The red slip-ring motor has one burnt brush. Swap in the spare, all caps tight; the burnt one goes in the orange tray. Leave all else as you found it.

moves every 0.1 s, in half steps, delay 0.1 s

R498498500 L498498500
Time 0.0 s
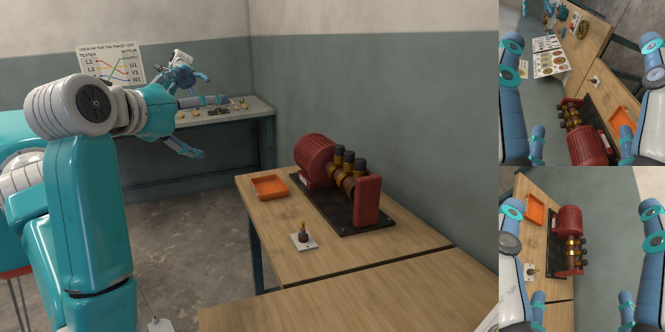C524 R472531380538528588590467472126t500427623i572500623m500572623r428500623e451585312 L448538498521533408406534491126t500573623i573500623m500427623r427500623e390575546

B503500496
B512500487
L502498500 B523499473
R504500499 B534499459
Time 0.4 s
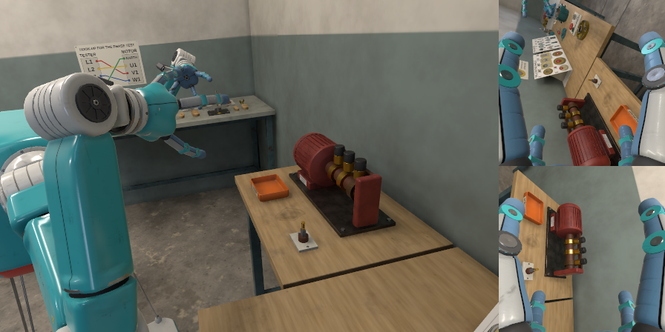C524 R474531379541528587589467469126t500427623i572500623m500572623r428500623e452585311 L455538497518533407406535494126t500573623i573500623m500427623r427500623e398575547

L504498499 B544497448
L502498498 B553496439
R502498498 B559494434
B564493432
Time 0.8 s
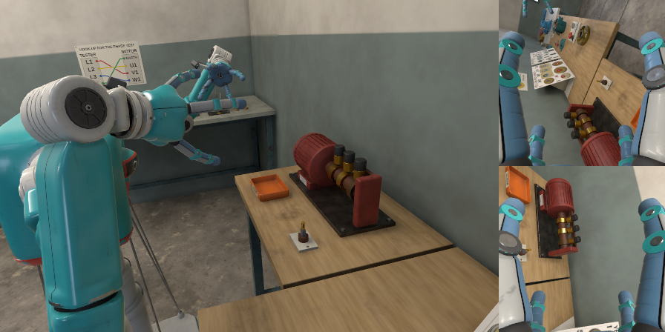C524 R483531369557528577581467453126t500427623i572500623m500572623r428500623e448585307 L486538489500533406407534512126t500573623i573500623m500427623r427500623e440575549

B567491434
B568490441
B564489446
B559488453
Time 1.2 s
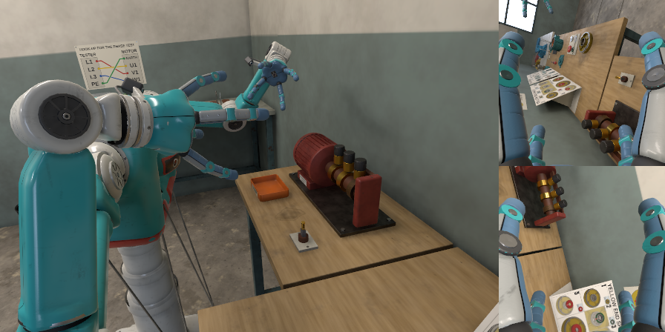C524 R492531355574529561568467434126t500427623i572500623m500572623r428500623e443585303 L524538471477533409412534534126t500573623i573500623m500427623r427500623e493575540

B552486464
R500498500 B544485474
B534484484
R495496503 L495496503 B523483497
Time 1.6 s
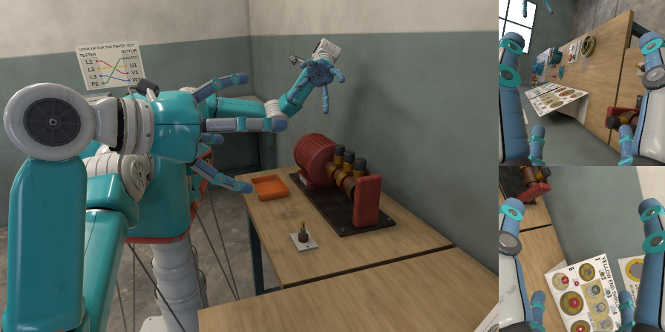C524 R498531346582529549557467424126t500427623i572500623m500572623r428500623e441585302 L548539455463533413419534548126t500573623i573500623m500427623r427500623e525575529

R493496503 B512482511
R494496501
hold
hold
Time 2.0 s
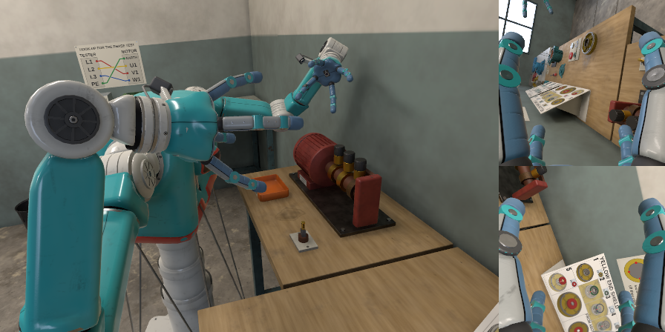C524 R502531348581529552559467426126t500427623i572500623m500572623r428500623e446585302 L547538458466533412417534545126t500573623i573500623m500427623r427500623e525575531

hold
hold
hold
hold
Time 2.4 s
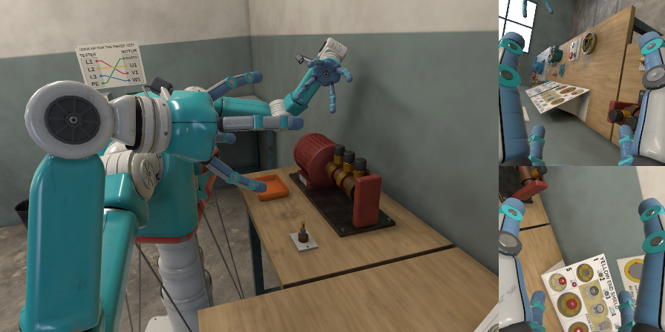C524 R502531348581529552559467426126t500427623i572500623m500572623r428500623e446585302 L547538458466533412417534545126t500573623i573500623m500427623r427500623e525575531

hold
hold
R501500504512502510500t500502500i498500500m500498500r502500500 L499498506t500497500i497500500m500503500r503500500 B500500500
R506502511528504523500t500511500i489500500m500489500r511500500 L498496514t500489500i489500500m500511500r511500500
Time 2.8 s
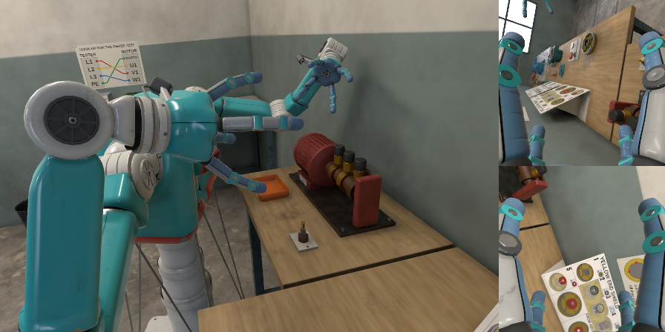C524 R501532348580530552559475424126t500429623i571500623m500571623r429500623e445584302 L547539458465533412418534545126t500571623i571500623m500429623r429500623e525575531

R512504523546508537500t500512500i488500500m500488500r512500500 L493494527t500488500i488500500m500512500r512500500
R533510532559508553500t500510499i489500499m500489499r511500499 L504500543t500490500i489500500m500511500r511500500
R545516545571508570500t500507499i490500499m500490499r510500499 L508502558t500493500i489500500m500511500r511500500
R543518555575508579500t500506500i489500500m500489500r511500500 L500496565t500494500i489500500m500511500r511500500
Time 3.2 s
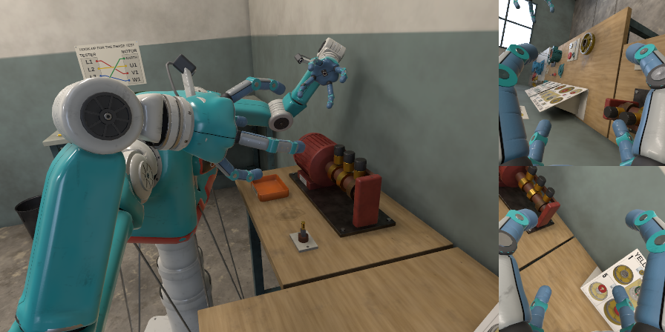C524 R507534355571535561555526421103t500441623i557500623m500557623r443500623e443579300 L548538467466533412418534545103t500558624i558500624m500442624r442500624e524575536

R545520557576510587500t500505500i488500500m500488500r512500500e495444485 L500496559t500495500i489500500m500511500r511500500
R550522558573510592500t500506500i488500500m500488500r512500500e501434486 L502498547t500495500i489500500m500511500r511500500
R550522558570510596500t500507500i488500500m500488500r512500500e508426489 L500496533t500493500i489500500m500511500r511500500
R547522557564512595500t500508500i488500500m500488500r512500500 L496496520500500500500t500492500i489500500m500511500r511500500
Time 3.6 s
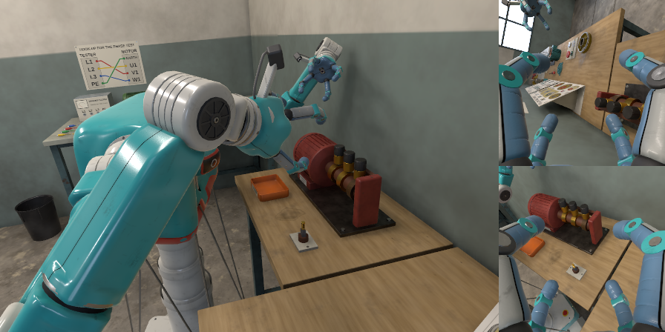C524 R518539368549540577508586450081t500449623i544500623m500544623r456500623e444564297 L548538477466533412418534545083t500551624i545500624m500455624r455500624e522575541

R541520552549512588500t500509500i489500500m500489500r511500500 Lt500491500i495500500m500505500r505500500
R536516547537512578500t500509500i495500500m500495500r505500500 L500496500t500492500i495500500m500505500r505500500
R533514541530514570500t500511500i496500500m500496500r504500500e535444506 Lt500491500
R530512538519516562500t500502500i496500499m500496499r504500499e547464509 L498498498t500494499i487500497m500513497r513500497
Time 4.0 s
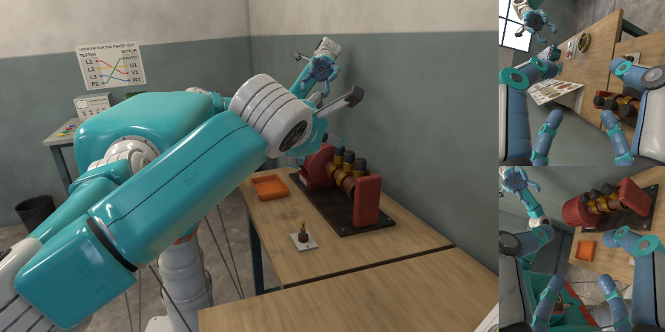C524 R526544379533540586450584480061t500460623i535500623m500535623r465500623e451548298 L548538479466533412417534545065t500541624i538500624m500462624r462500624e522575542

R528510538512516559500t500512497i479500493m500479493r521500493e557480510 Lt500499500i499500500m500501500r501500500
R528512538506518558500t500505500i499500500m500499500r501500500 Lt500498500
R533514543499524561500 Li505500501m500495501r495500501
R536514547492532566500
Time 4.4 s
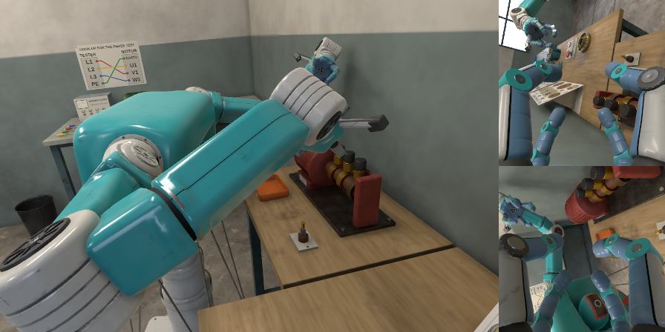C524 R533547387525549584417555493047t500467623i528500622m500528622r472500622e465545301 L548538478466533412417534545060t500537623i536500623m500464623r464500623e522575542

R539514554486540569500
R542516558479550573500
R545518563476560575500
R547518565473568570500
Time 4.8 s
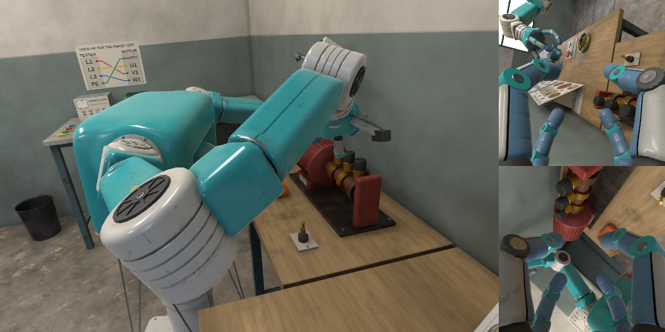C524 R542552398519572567403505522052t500467623i532500623m500532623r468500623e487538313 L548538478466533412417534545060t500537623i537500623m500463623r463500623e522575542

R547518565470572564500
R549518568469576559500
R549518566468580553500
R547520563467584545500
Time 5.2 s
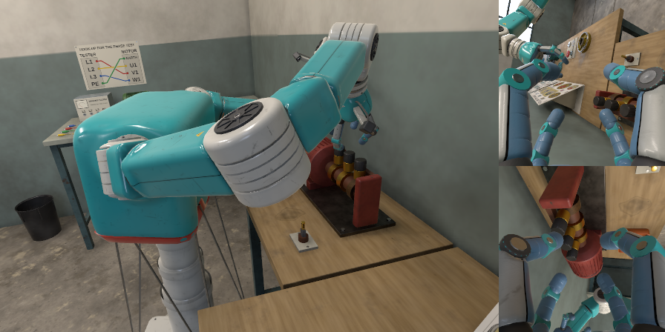C524 R553557412511592539433478571052t500467623i532500623m500532623r468500623e506528335 L548538478466533412417534545060t500537623i537500623m500463623r463500623e522575542

R544522561467588537500
R540524558468588529500
R535522551471586523500
R529520540477580516500
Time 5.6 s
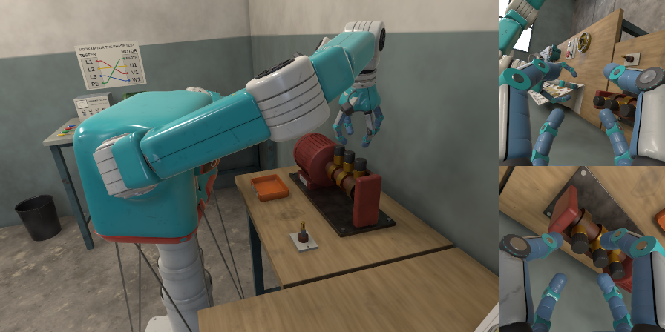C524 R562563424503599510494490599052t500467623i532500623m500532623r468500623e515522363 L548538478466533412417534545060t500537623i537500623m500463623r463500623e522575542

R521516528482568509500
R511510518489552504500
R504504509494536501500
R502500502498518500500
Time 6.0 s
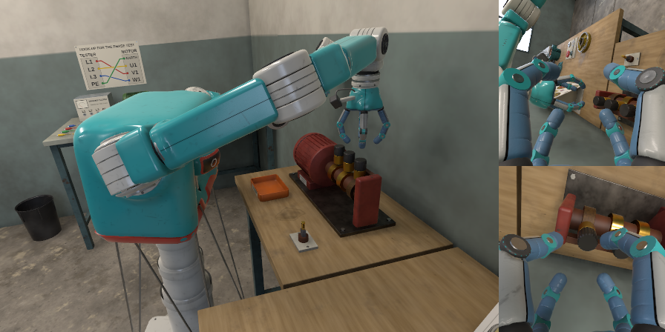C524 R565566428500600500534500594052t500467623i532500623m500532623r468500623e516522376 L548538478466533412417534545060t500537623i537500623m500463623r463500623e522575542

hold
hold
hold
hold
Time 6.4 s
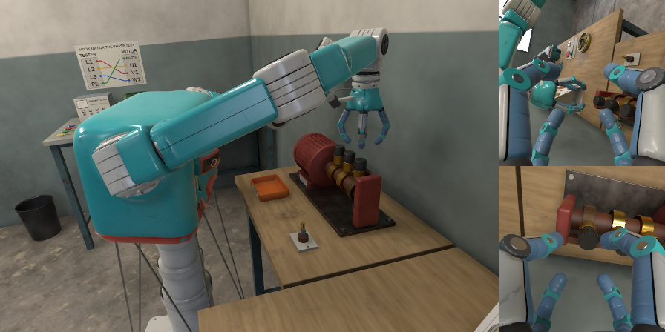C524 R565566428500600500536500593052t500467623i532500623m500532623r468500623e516522376 L548538478466533412417534545060t500537623i537500623m500463623r463500623e522575542

hold
R496494499 L496494499
hold
hold
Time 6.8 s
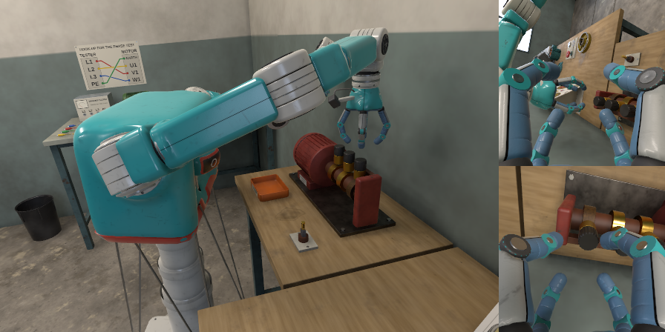C524 R565566428500600500536500593052t500467623i532500623m500532623r468500623e516522375 L548538478466533412417534545060t500537623i537500623m500463623r463500623e522575542

hold
R497504504t500502500i498500500m500498500r502500500
R499514506t500504499i494500499m500494499r506500499
R498528510t500516494i477500491m500477491r523500491
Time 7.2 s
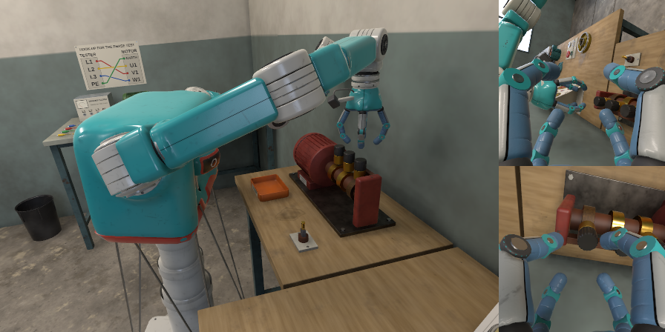C524 R565568428500600500536500593045t500470622i529500622m500529622r471500622e516522376 L548538478466533412417534545060t500537623i537500623m500463623r463500623e522575542

R500538512t500504499i494500499m500494499r505500499
R498542510t500514495i481500492m500481492r519500492
R499538506t500494503i510500504m500510504r490500504
R499532504t500494503i510500504m500510504
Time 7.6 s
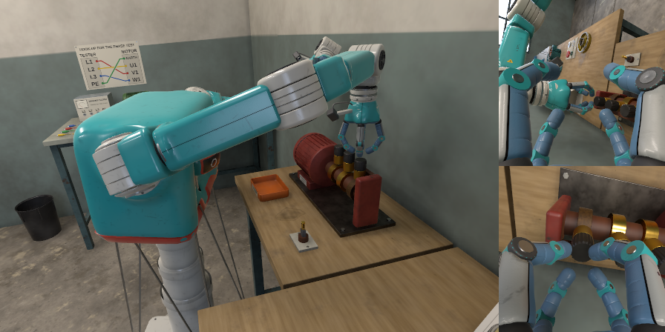C524 R565577430500600500536500593027t500478621i518500620m500518620r481500620e518526376 L548538478466533412417534545060t500537623i537500623m500463623r463500623e522575542

R498528502r487500505
R498518502
R498510500
R498504500
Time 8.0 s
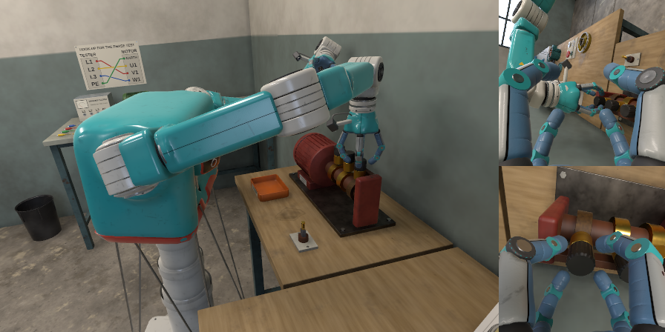C524 R565581431500600500536500593042t500472623i528500623m500528623r472500623e519529376 L548538478466533412417534545060t500537623i537500623m500463623r463500623e522575542

hold
hold
Rt500508500i492500500m500492500r508500500
Rt500504499i494500498m500494498r506500498
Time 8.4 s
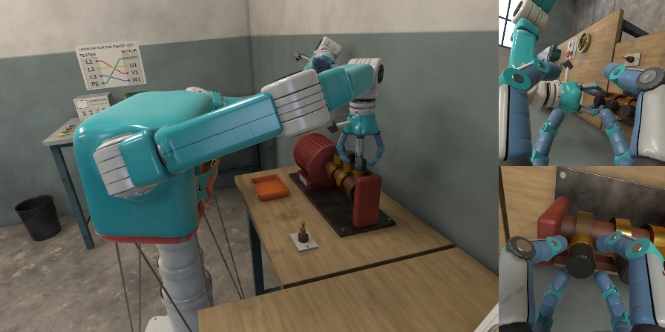C524 R565581430500600500536500593040t500473623i527500623m500527623r473500623e519529375 L548538478466533412417534545060t500537623i537500623m500463623r463500623e522575542

Rt500517493i476500489m500476489r524500489
Rt500505500i495500500m500495500r504500500
Rt500501502i503500503m500504502r497500502
Rt500508496i487500494m500484493r517500492
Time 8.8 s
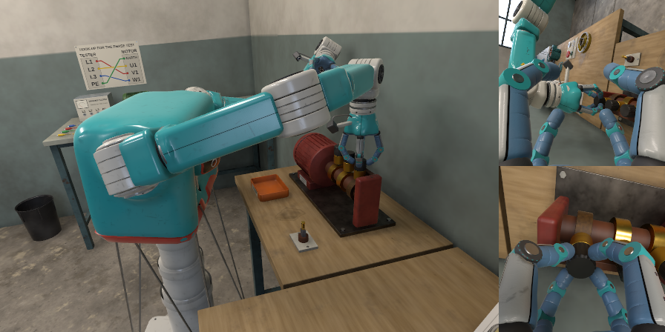C524 R565581430500600500536500593028t500481623i519500623m500522623r477500623e519529375 L548538478466533412417534545060t500537623i537500623m500463623r463500623e522575542

Rt500522485i468500477m500466475r536500475
Rt500522484i468500475m500464473r536500473
Rt500517490i475500484m500471481r530500481
Rt500517490i475500484m500471481r531500480
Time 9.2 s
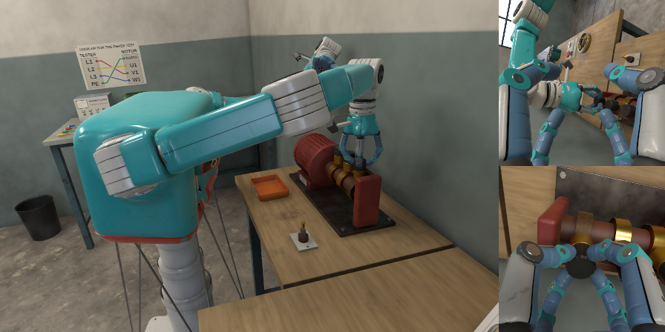C524 R566581430500600500536500593023t500483621i516500620m500519621r479500622e519529375 L548538478466533412417534545060t500537623i537500623m500463623r463500623e522575542

Rt500518489i474500482m500469479r532500478
Rt500519488i473500481m500468478r533500477
hold
R498496500500474500500
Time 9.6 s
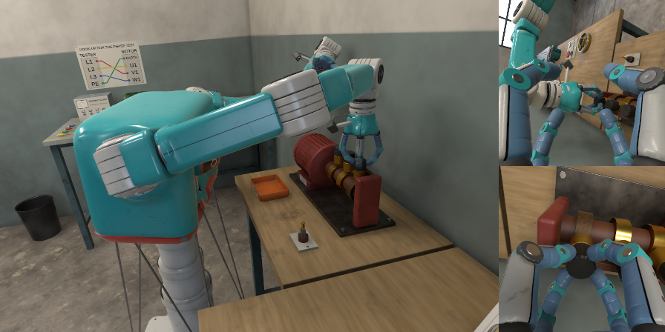C524 R566581430500600500536500593023t500483621i516500620m500519621r480500622e519529375 L548538478466533412417534545060t500537623i537500623m500463623r463500623e522575542

R498496498500426500500
R498494498498392500500i474501482m499469478r533501477
R498494498498380500500
R498496500498380502500t500520487i472501480m499467475r535501475
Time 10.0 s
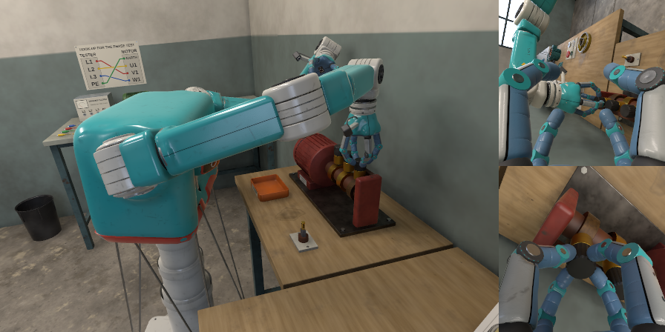C524 R566581430500600500469500595023t500483621i516500620m500519621r480500622e519531375 L548538478466533412417534545060t500537623i537500623m500463623r463500623e522575542

R498496500498378502500i472501480m499467475r535501474
R498496500498378500500i472501481m499467476r535501475
R498494500500378500500t500523484i468501476m499464471r538501470
R498496500500378502500t500526480i465501471m499461466r541501464
